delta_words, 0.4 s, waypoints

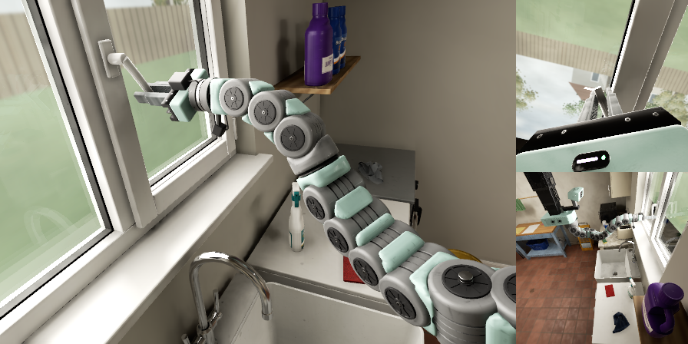R -260 156 714, -90 2 44, -39 44 -81, 20. Base. Camera 1694, -3 46 89, 100 6 0

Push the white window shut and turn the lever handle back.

R left 28 down 16 near 54 tipnear 27 ccw 2 tipleft 12 close 19 B500500500
